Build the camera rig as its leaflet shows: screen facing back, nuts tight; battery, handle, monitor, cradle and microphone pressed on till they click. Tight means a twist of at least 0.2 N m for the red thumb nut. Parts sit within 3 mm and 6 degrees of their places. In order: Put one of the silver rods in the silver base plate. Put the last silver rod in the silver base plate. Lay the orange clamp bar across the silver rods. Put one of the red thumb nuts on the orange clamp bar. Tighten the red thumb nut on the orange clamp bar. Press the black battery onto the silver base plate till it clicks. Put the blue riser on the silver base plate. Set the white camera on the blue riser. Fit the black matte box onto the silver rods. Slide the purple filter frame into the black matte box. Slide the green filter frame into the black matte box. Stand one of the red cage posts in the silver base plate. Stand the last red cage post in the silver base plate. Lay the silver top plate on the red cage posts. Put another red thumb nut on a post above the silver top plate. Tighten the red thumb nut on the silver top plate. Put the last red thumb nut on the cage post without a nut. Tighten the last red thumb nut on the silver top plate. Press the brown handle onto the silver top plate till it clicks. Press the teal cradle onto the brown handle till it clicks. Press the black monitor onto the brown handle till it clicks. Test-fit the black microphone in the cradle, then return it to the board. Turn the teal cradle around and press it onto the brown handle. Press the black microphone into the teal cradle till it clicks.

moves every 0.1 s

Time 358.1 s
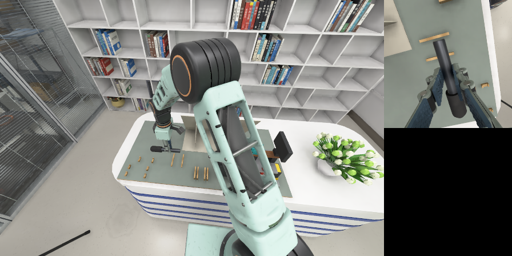C547 R472659358501600499489499401020e508531304

R451521507
R452522507
R452523507
R454524507
R457525506
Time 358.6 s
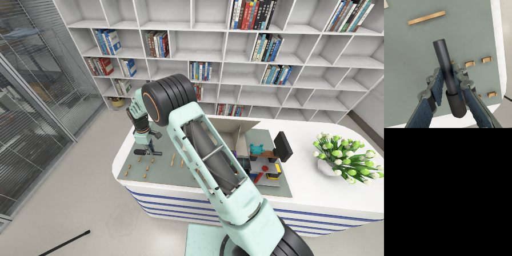C547 R446672362501600499489499401020e491550309

R462526505
R474523504e487531507
R486518503
R495509502
R498502501
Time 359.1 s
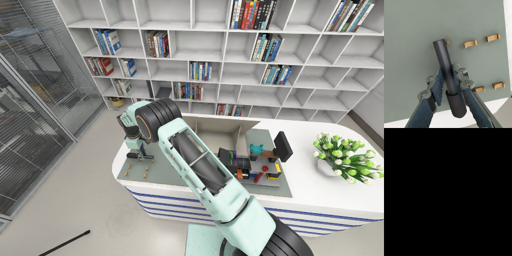C547 R433683364500600500489500401020e484564311

hold
hold
hold
R500502500
R500504500
R500506500
